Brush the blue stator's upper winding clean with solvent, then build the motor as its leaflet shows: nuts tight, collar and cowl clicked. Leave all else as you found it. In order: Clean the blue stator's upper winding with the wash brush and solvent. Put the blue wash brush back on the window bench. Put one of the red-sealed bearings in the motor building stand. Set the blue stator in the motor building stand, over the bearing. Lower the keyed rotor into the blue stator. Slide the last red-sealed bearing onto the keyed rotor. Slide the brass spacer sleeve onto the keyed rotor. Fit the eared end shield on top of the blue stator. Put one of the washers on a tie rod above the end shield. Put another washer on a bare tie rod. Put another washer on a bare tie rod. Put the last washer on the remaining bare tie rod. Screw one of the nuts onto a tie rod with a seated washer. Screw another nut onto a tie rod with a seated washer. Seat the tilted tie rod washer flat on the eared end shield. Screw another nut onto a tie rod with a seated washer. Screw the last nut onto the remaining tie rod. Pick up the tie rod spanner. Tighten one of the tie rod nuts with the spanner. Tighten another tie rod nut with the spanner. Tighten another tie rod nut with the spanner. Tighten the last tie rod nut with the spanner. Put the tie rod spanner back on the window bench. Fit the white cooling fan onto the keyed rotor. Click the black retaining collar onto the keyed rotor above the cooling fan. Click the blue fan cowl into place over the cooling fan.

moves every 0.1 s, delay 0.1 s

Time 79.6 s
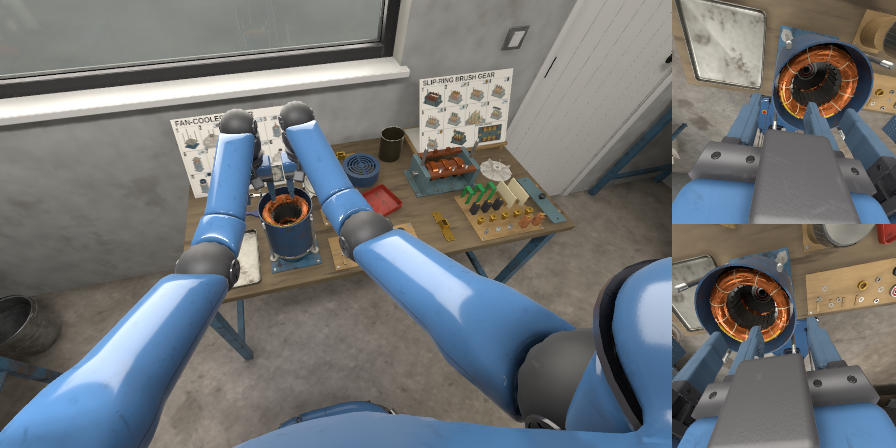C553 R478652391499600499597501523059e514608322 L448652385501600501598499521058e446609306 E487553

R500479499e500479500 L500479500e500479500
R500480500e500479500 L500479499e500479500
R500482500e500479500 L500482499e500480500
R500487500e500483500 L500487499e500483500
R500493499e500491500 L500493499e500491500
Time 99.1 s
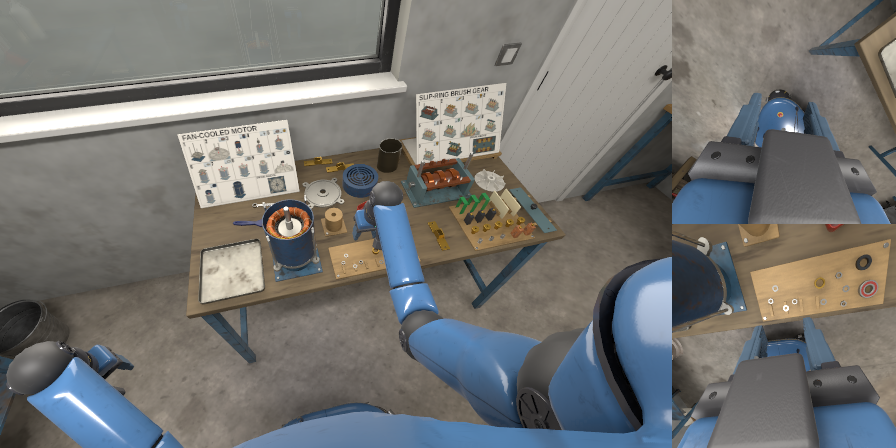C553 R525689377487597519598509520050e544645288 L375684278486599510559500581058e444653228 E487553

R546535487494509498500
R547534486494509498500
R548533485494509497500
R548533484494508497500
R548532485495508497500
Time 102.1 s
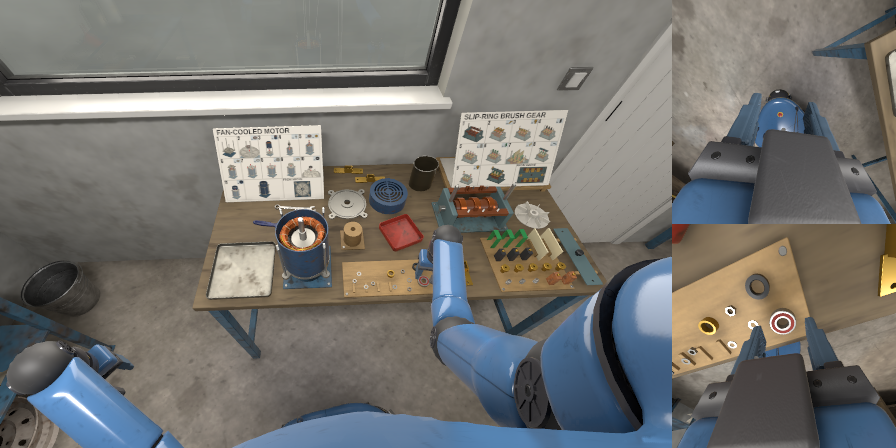C553 R576726361500600500599500486054e557645285 L374683278486598509559501581058e443653227 E487553

R498498498500498500500
R500503499500486500500
R501507501500474500500
R501508501500470500500
R499507500500471500500
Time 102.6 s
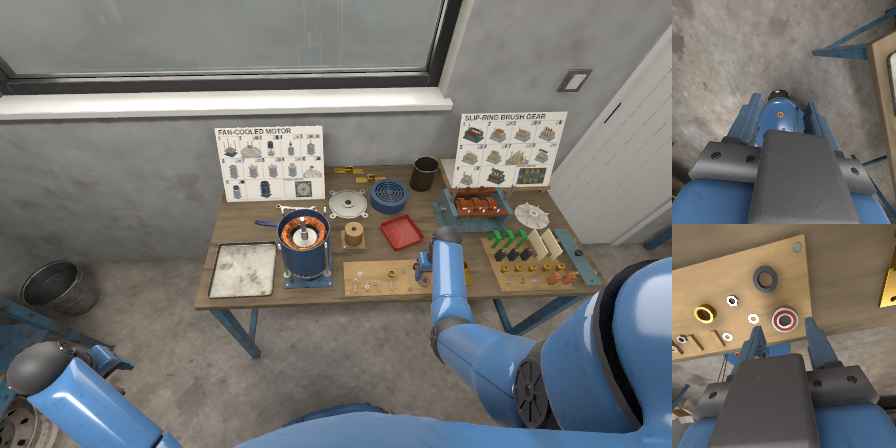C552 R577726361500600500600500507054e559645287 L375684278486599510559500581058e444653229 E487553

R498507498500475500500
R498506498500479499500
R499506499500485499500
R500506500500490500500
R501506500500495500500
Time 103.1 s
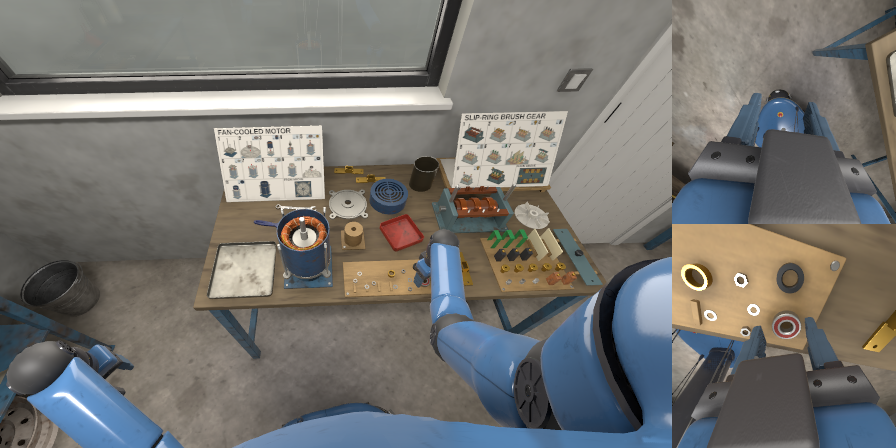C552 R577730361501600500587499549054e559645288 L375684278486599510559500581058e445653229 E487553

R501505501
R500504501
R500503500
R500502499
R500501499500500500460
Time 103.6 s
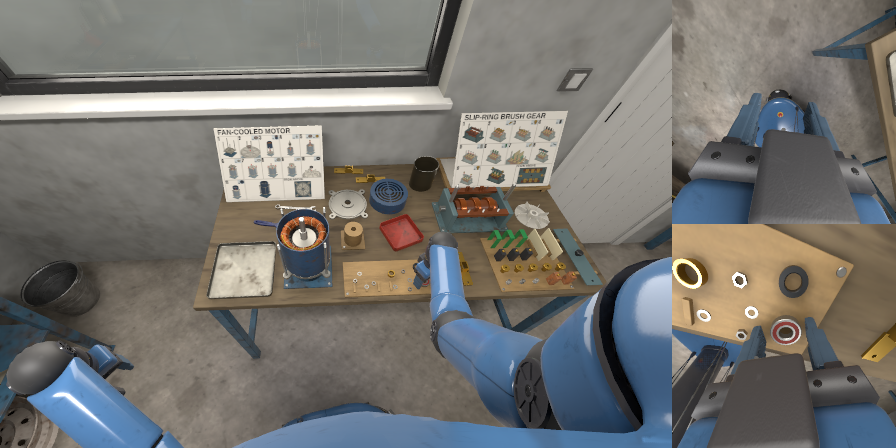C553 R576733361501600500585499552054e559644289 L375684278486599510559500581058e444653228 E487553

R500500500500500500460
R500500500500500500460
R500500500
R500500500500500500461
hold
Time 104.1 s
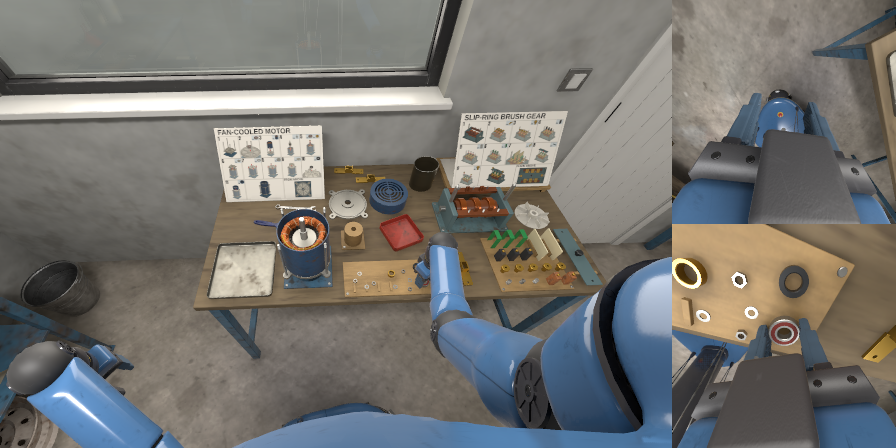C553 R577733361501600500585499553039e559644289 L375684278486599510559500581058e444653228 E487553

hold
hold
hold
hold
hold
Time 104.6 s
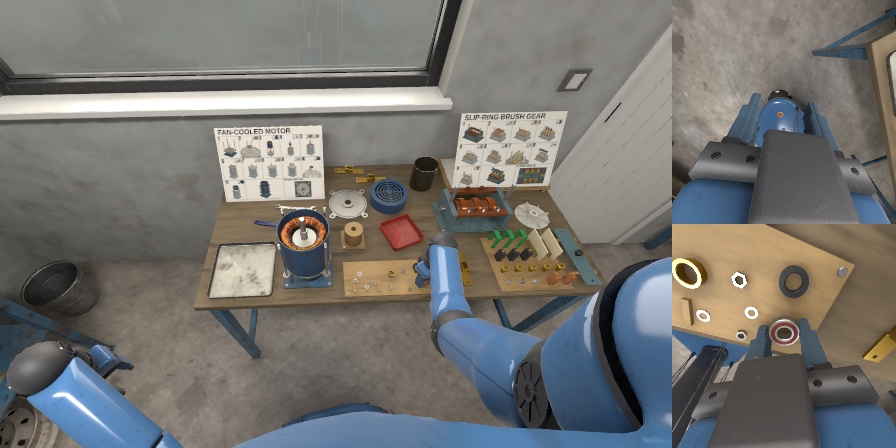C553 R577733361501600500585499553039e559644289 L375684278486599510559500581058e444653228 E487553

hold
hold
hold
R500490500
R498479501500499500500
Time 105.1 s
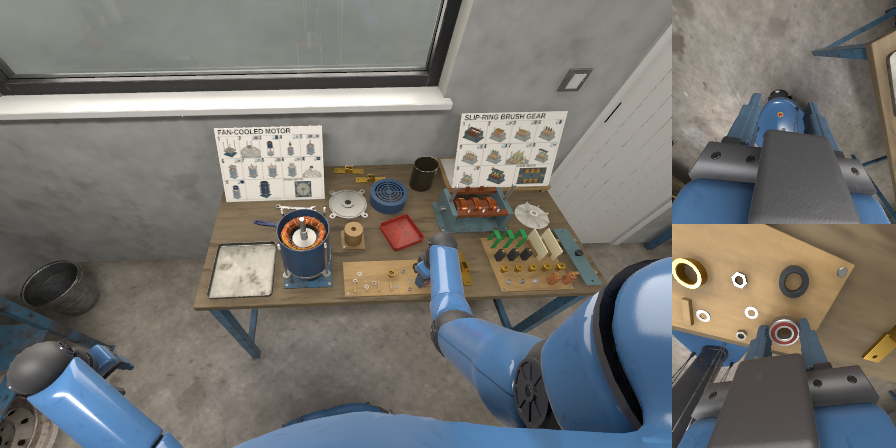C553 R577733361501600500585499553039e559644289 L375684278486599510559500581058e444653228 E487553

R488469503499497501500
R477463505497494501500
R466462507497492500500
R458464510498490500500
R454466511499489501500
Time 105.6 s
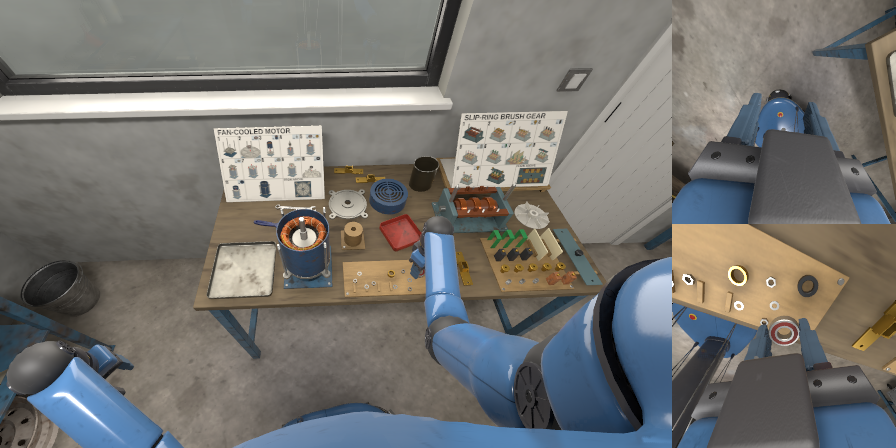C553 R567717363500600498581501559039e555646287 L375683278486598510559500581058e444653228 E487553

R453466512500488501500
R453467511500489500500
R453467510501489500500
R453466510501490501500
R453466510502490501500
